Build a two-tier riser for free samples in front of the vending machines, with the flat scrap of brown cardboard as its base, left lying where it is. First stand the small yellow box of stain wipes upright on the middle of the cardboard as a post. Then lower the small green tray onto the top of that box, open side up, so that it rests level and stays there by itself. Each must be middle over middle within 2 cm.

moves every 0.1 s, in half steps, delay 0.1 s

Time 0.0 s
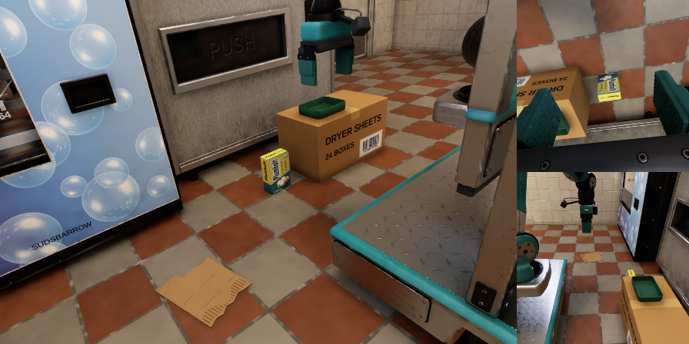C528 R532544426500600500419500442094e595449418

hold
R497506506500504500500
R493514513499512499500
R485528524497522497500
R477538533496530499500
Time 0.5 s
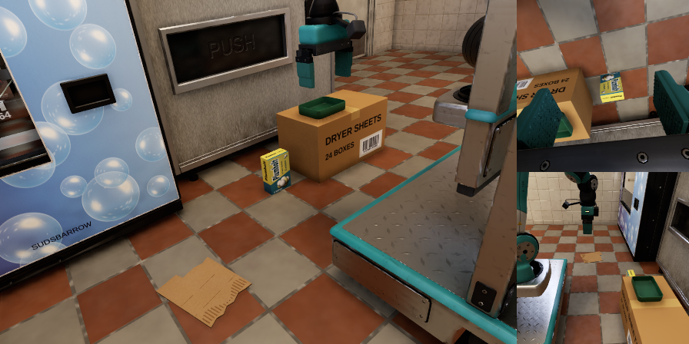C528 R531546428501600499416500446094e594449419

R471548542496536499500
R471552544496540499500
R470552546496540499500
R470552546496540499500
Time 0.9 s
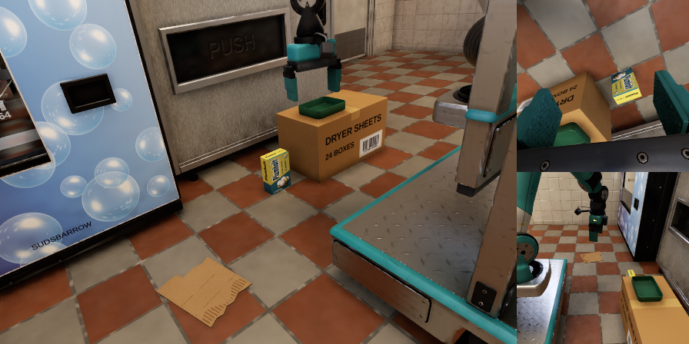C528 R525556436501600496404500471094e582453424

R468550545496540499500
R471550544494540500500
R471552544494540500500
R470552546496540502500
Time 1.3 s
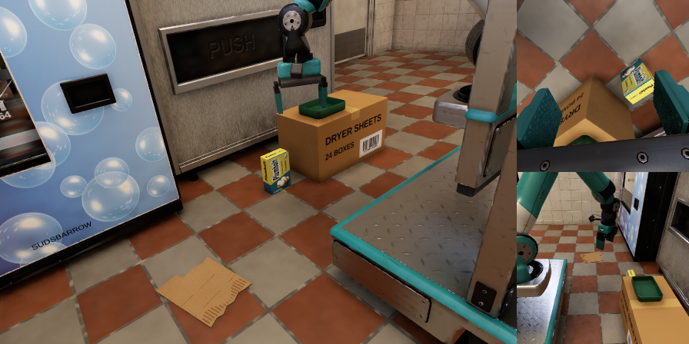C528 R519567446500600491400500499094e571460432

R468550545496540502500
R468550545496540502500
R468552545496540502500
R470552546494540503500
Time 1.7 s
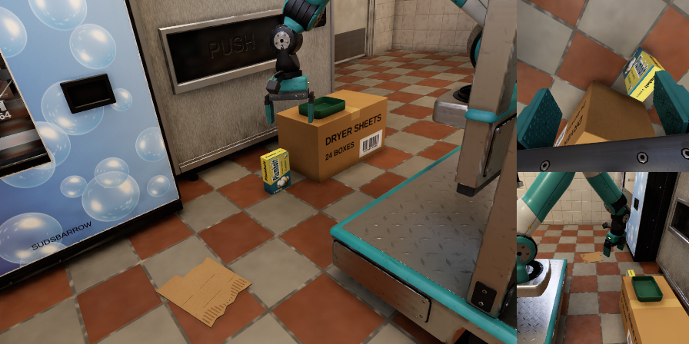C528 R512579456497599488405501532094e560470442

R470552546494540503500
R469552547496540504500
R467552546496540504500
R467552546497540503500
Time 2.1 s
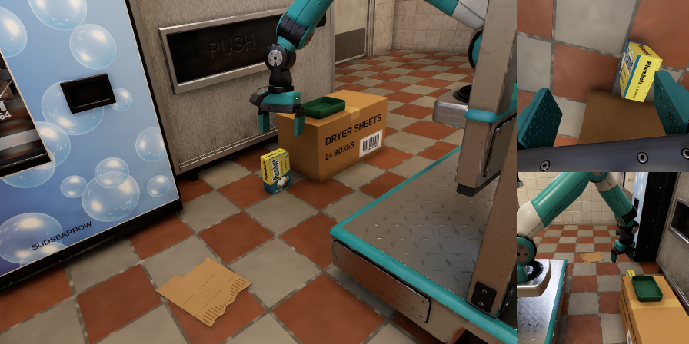C528 R506589465491599486416500555094e555478449

R470550546497540503500
R470548543496538504500
R474542539497532506500
R481532529499524504500
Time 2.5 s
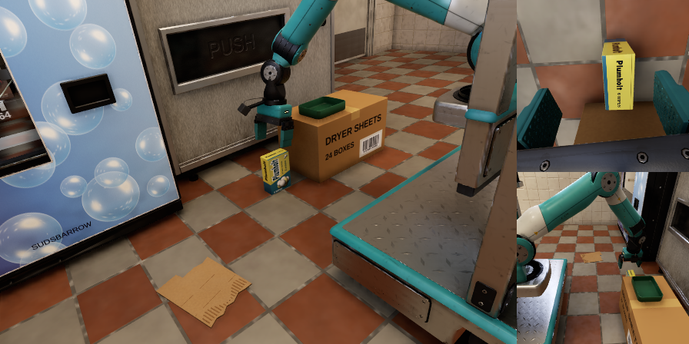C528 R499600475485598487437500577094e550491458

R489518517500514503500
hold
hold
hold
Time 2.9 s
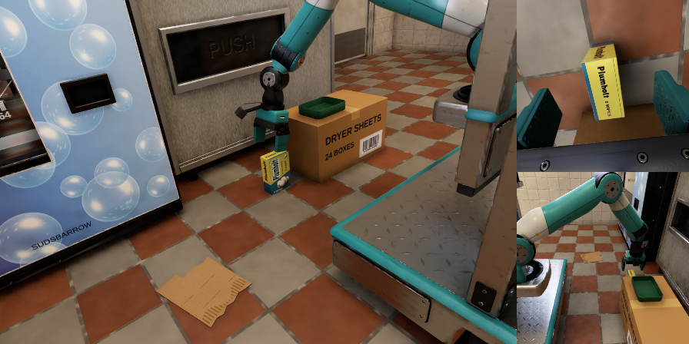C528 R497603477483598488442500581094e549494459

R506518503500500500460
R511540505
R514566508
R511580505
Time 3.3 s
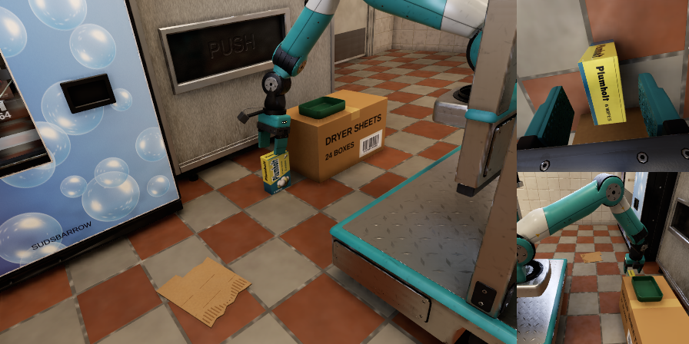C528 R499610478483598488442500581054e548499461

R509570503
R504548501
R500522503
R501508501
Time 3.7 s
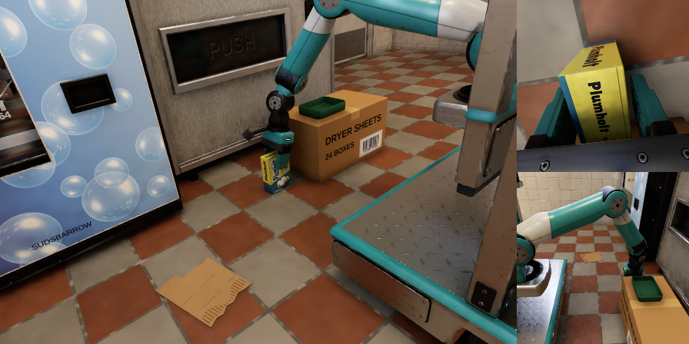C528 R500621479483598488442500581054e546506464

hold
hold
R500500500500500500496
hold
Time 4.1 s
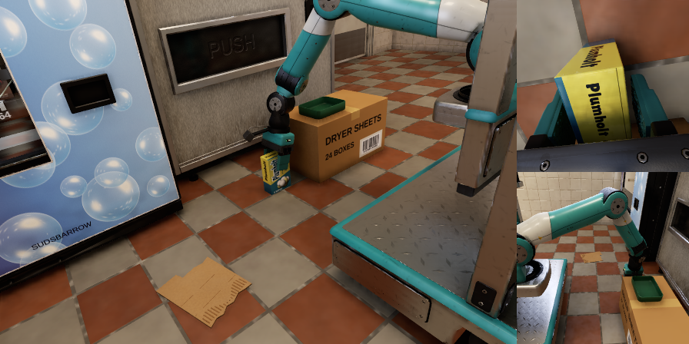C528 R500621479483598488442500581054e546507464

R500500500500500500496
hold
R500500500500500500496
hold
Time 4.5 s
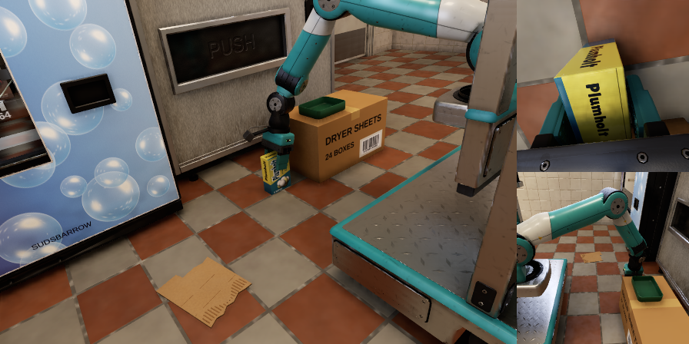C528 R500621479483598488442500581042e546507464

R500500500500500500496
hold
R500500500500500500496
hold
R500496500
R500484500
